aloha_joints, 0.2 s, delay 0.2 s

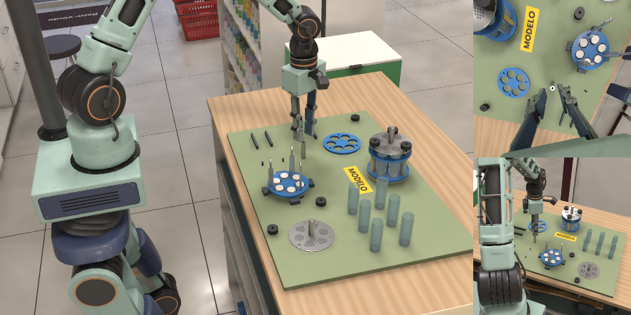R joints -29 36 -22 104 18 44 58, 509 101 98, 0 0 -100, -87 -49 0, 29. Torso joints 438. Base. Camera 148 -1032 832, 13 82 -56, 98 -20 -7
[-0.510, 0.621, -0.389, 1.814, 0.319, 0.766, 1.011, 0.21, 0.438, 0.000, 0.000, 0.000]

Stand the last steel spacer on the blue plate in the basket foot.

[-0.493, 0.667, -0.367, 1.821, 0.341, 0.714, 0.994, 0.21, 0.438, 0.000, 0.000, 0.000]
